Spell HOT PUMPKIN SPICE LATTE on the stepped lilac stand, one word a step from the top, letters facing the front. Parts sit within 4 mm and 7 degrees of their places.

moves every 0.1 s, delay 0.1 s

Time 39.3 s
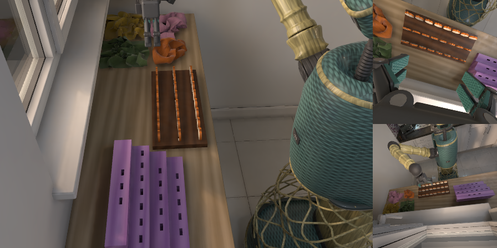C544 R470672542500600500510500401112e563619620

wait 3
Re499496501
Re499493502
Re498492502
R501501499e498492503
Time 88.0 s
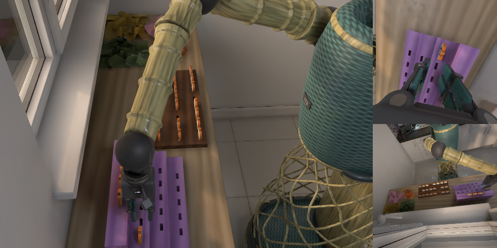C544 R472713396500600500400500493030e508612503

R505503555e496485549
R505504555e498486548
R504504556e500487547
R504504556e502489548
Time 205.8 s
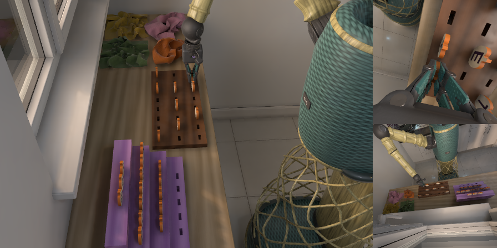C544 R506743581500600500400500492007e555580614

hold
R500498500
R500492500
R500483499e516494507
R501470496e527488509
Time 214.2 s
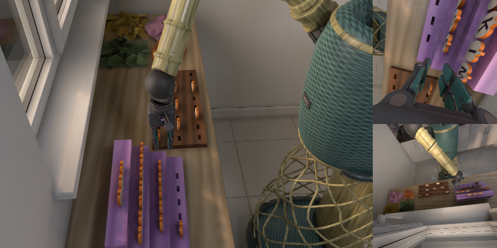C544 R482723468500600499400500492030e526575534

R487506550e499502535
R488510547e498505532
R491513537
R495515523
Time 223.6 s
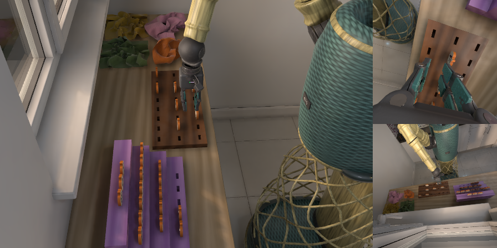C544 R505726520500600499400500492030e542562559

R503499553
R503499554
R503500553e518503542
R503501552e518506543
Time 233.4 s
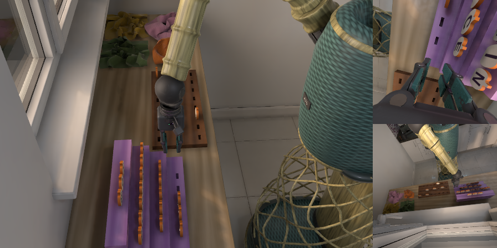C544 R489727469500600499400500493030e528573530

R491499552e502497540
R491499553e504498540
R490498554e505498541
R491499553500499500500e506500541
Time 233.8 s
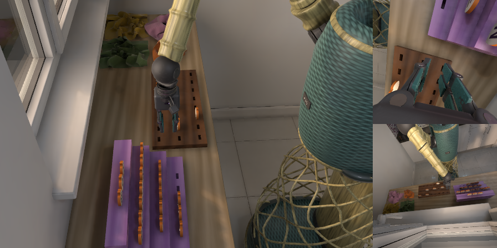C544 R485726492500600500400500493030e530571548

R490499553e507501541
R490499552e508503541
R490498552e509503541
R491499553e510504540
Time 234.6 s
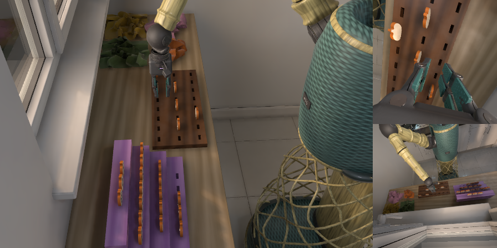C544 R477726536500600499400500492030e538575586

R491499553e514510536
R490499553e515511535
R490499553e515511534
R490500553e514512532
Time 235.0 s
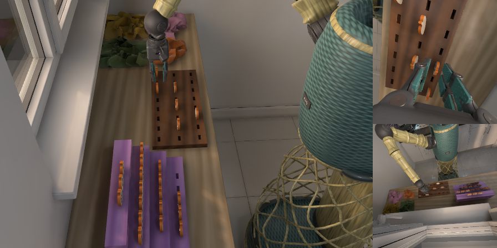C544 R473725562500600499400500492030e545579603

R491503550e512514528
R491506547e509515525
R493510538e504514518
R495513523e498512510
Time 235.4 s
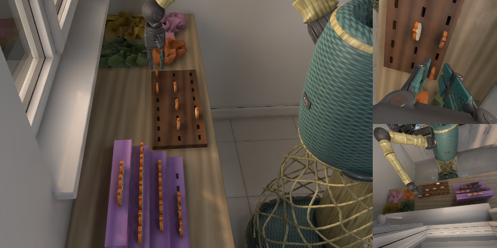C544 R469727585500600499400500492030e550586616

R498512511
R499506503
hold
R501500499
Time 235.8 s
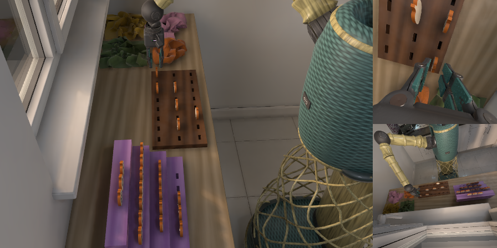C544 R467732592500600500400500492030e550590619

hold
hold
hold
R500499499
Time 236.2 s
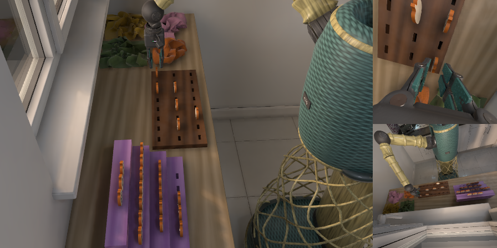C544 R468732592500600500400500492030e550590619

hold
R500499498
hold
R500499499
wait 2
R501508500
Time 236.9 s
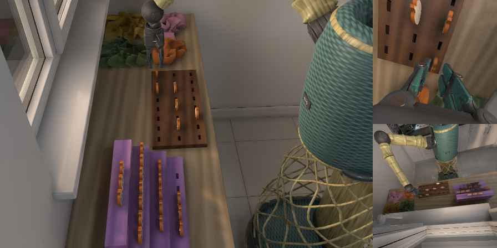C544 R467731591500600500400500492030e549589619

R501517501
R501522501e490511500
R501522501e490512500
R501517500e492509499
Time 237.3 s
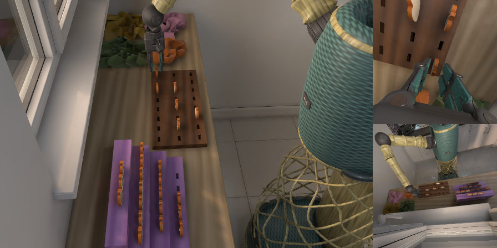C544 R468738592500600500400500492030e546592618

R501510499
R500503499
hold
R501500500500500500470
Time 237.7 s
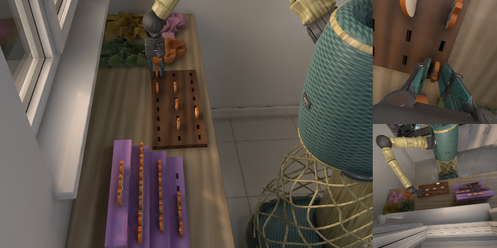C544 R468743592500600500400500492030e544595618

hold
hold
hold
R500498499
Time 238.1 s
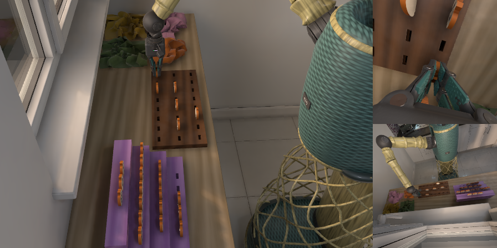C544 R468743592500600500400500492007e544595618

R500492499
R500483499
R501469496e515485502
R502459491e519480501
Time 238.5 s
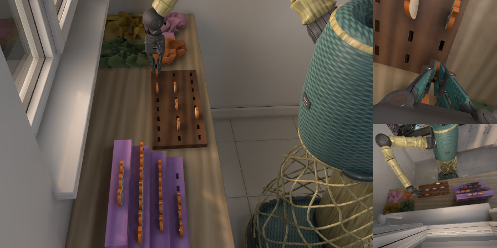C544 R468738592500600500400500492007e546593618

R505461476e514476491
R508470460e505476481
R509482450e495479473
R509492446e489484469
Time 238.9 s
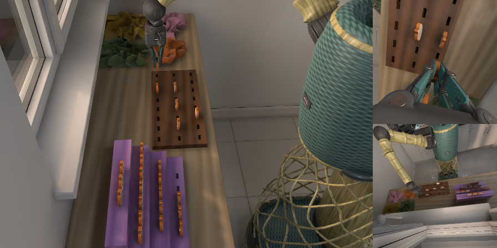C544 R470723579500600500400500492007e551583614

R510498445e485487467
R511501445e484489466
R510502445e484490465
R510503445e484492463
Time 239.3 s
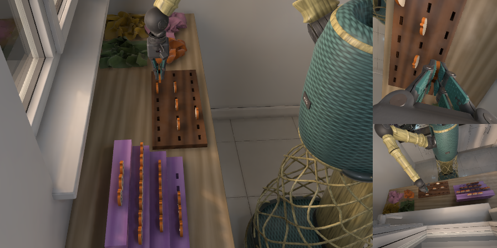C544 R474723556500600500400500492007e545576599

R510503445e485492462
R510502445e486493460
R510502445e487494460
R510502445e487496459
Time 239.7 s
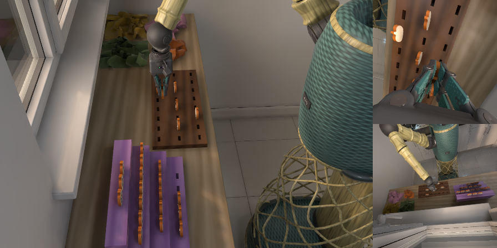C544 R478724535500600500400500492007e538572582

R510502445e489497459
R510502446e490497458
R510502446e491499458
R510502445e492500458
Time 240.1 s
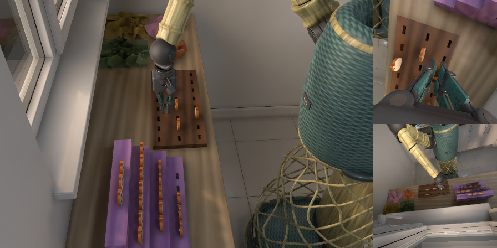C544 R482725511500600500400500492007e533570562

R510503445500500500500e494501457
R510502446e495502458
R510502445e496503459
R510502445e497504459
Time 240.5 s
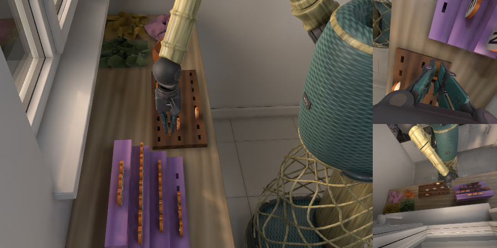C544 R487726484500600501400500492007e530571543

R510502445e498505460
R510502446e499506460
R510503446e500507460
R510505446e500509460
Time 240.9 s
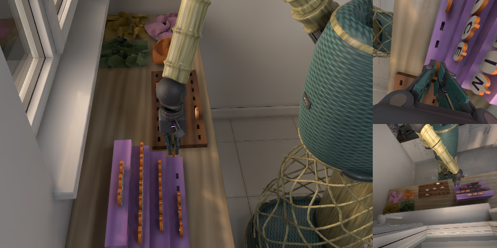C544 R491727461500600501400501492007e529573525

R509508449e499512461
R508511454e499513464
R506514468e498514472
R503515482e497512482
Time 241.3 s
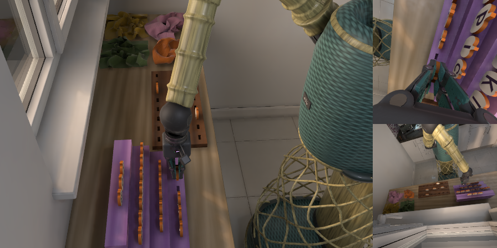C544 R495731439501600501400501492007e528578507

R501511493e497508491
R500507499e498504496
R500503501e499501499
Re499500500
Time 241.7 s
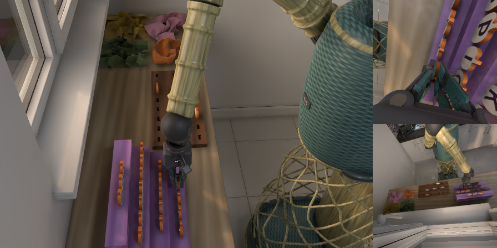C544 R495736436501600500400501492007e527582502

R500500500
R500500500
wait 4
R500500501
hold
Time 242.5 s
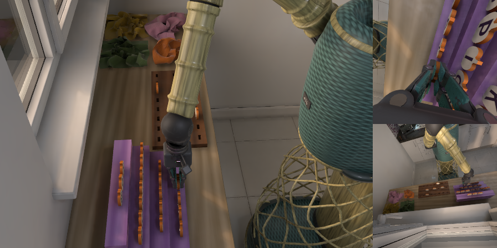C544 R495736437500600500400500492007e527582502

hold
hold
R501501500
R501502501
R500503501
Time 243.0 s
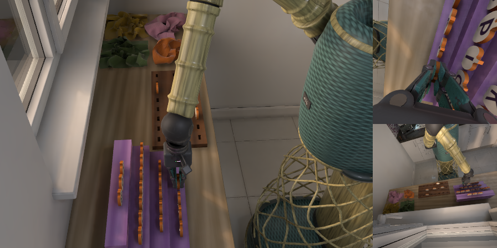C544 R495736437500600500400500492007e527582502

R500504501
R500504500
R501504500500501501500
R500505500
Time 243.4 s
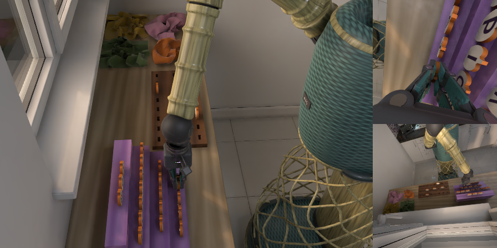C544 R495738437500600500400500492007e527582501

R500505500500500500500e497505500
R500505500e496505502
R500506500e497504499
R501505500
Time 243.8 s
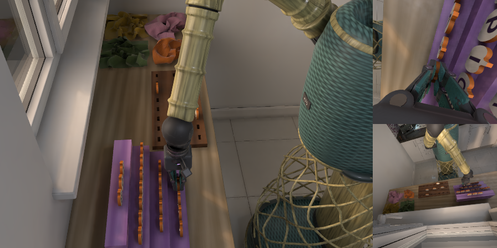C544 R495740437500600500400500493007e526584500

R501505500
R500504500
hold
hold
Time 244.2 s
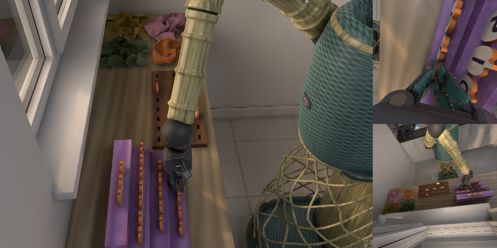C544 R495742437500600500400500493007e526585499

R500500500
hold
hold
hold
R500500500500500500514
